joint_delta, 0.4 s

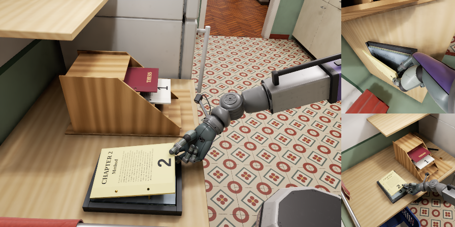R joints -24 69 134 75 -36 80, 683 421 84, 37 91 19, 20 12 -97, 3, tips 14 39 122, 23 58 122, 6 55 122, -8 29 64, -17 31 56. Torso joints 699. Base. Camera 530 846 576, 28 -73 -62, -92 -39 4

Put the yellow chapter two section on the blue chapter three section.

R493520500350491636497t498519491i499495498m500496499r500500499l500500501
